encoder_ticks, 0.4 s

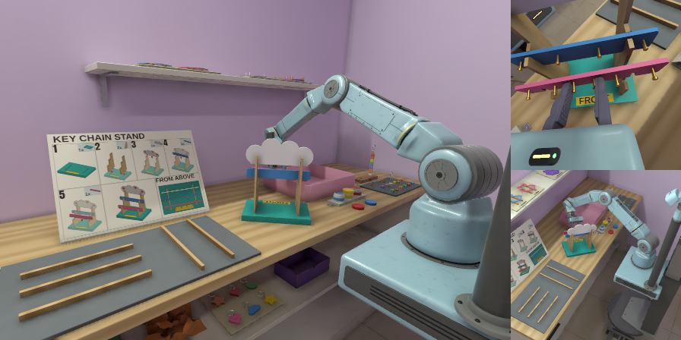R joints 15 61 16 69 -18 121 -8, 586 37 919, -60 61 -51, 69 72 6, 34. Torso joints 509. Base. Camera -99 691 1151, 74 -62 -24, -64 -77 3
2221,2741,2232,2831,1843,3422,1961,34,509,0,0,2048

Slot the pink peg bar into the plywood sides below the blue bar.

2211,2757,2220,2830,1837,3430,1982,0,509,0,0,2048
